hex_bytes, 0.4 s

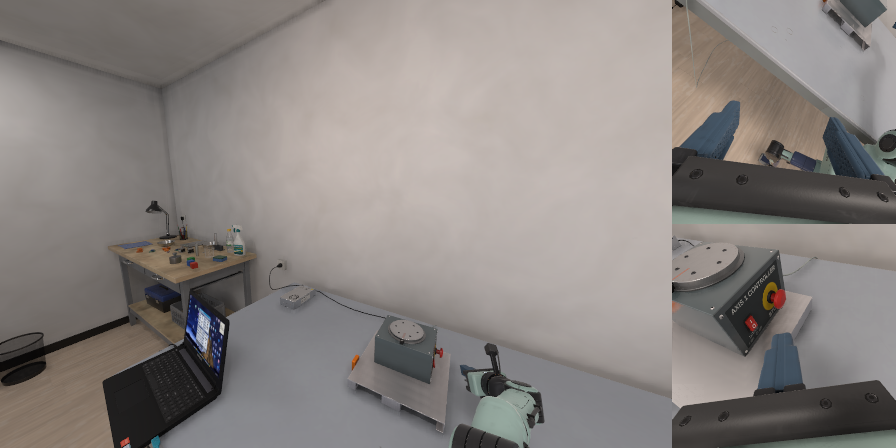R 415 585 629, -3 47 88, 100 -3 6, 0. L -353 513 86, 41 61 68, 91 -35 -23, 94. Camera 726, 0 17 99, 100 0 0

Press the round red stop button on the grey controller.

81899DA5F7279158B2FEB800800800800800800000
